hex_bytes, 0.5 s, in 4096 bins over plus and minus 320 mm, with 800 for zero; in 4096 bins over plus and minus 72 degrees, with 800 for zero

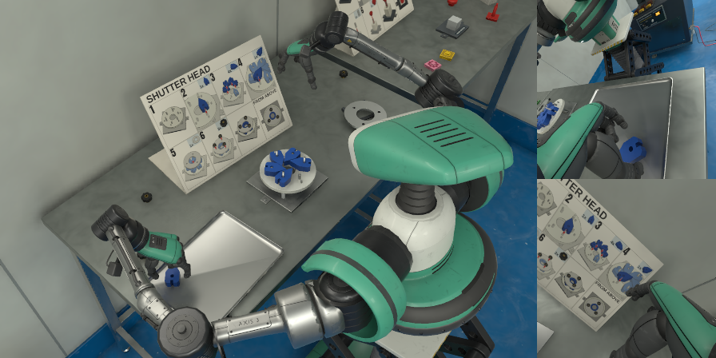R 83 931 1201, 0 100 -1, -75 1 66, 96, tips 15 -12 123, 23 106 124, 6 106 125, -10 40 66, -21 39 60. L -232 1104 661, 0 100 0, -100 0 -4, 39, tips 15 -10 124, 15 -83 126, 6 -44 74, -10 -40 66, -21 -39 60. Base. Camera 1152, 0 75 66, 100 0 0

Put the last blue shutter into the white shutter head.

8008008008008008000008008008008008008008008008008008008008008008007FB7FC88E7F280C802F5F80079E801800873801800800800800800800800800800800800800
